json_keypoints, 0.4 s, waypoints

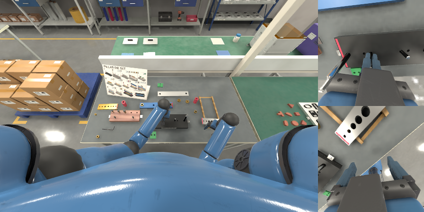R 317 -382 99, 0 0 -100, -57 -82 0, 94. L 429 -30 65, 0 0 -100, -26 -97 0, 8. Base. Head 0 60. Camera 96 0 848, 50 0 -87, 0 -100 0
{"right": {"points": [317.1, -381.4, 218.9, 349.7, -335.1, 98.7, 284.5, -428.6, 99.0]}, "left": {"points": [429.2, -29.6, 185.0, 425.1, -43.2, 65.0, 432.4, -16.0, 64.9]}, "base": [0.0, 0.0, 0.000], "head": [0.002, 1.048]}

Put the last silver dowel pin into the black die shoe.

{"right": {"points": [317.7, -381.6, 218.8, 350.3, -335.2, 98.6, 285.1, -428.7, 98.9]}, "left": {"points": [428.5, -28.6, 171.3, 425.4, -38.5, 51.3, 430.7, -19.0, 51.2]}, "base": [-0.1, -0.1, 0.000]}
